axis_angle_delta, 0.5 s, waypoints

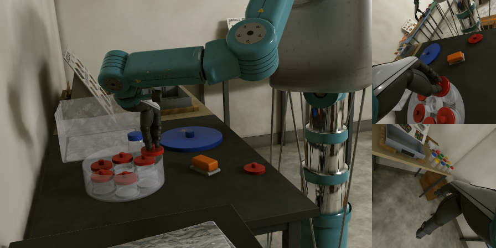R 357 -466 942, 0 0 -100, 100 0 0, 96, tips 15 -12 123, 21 106 124, 4 106 125. L 276 492 915, -1 0 -100, -29 96 0, 4, tips 14 -35 125, 25 -54 126, 6 -54 124. Base. Camera -342 1220 1262, 55 -78 -31, -83 -56 -6

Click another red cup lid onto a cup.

right position: 0.0 0.0 0.0; rotation: 0.64 -0.76 0.05 0.1
left position: 1.5 0.8 -1.6; rotation: 0.55 -0.26 -0.79 0.8; gripper: 0.0; thumb: 0.4 -1.0 -0.3; index: -0.3 0.9 -0.3; middle: 0.0 0.1 -0.1
base: 0.0 0.0 0.0
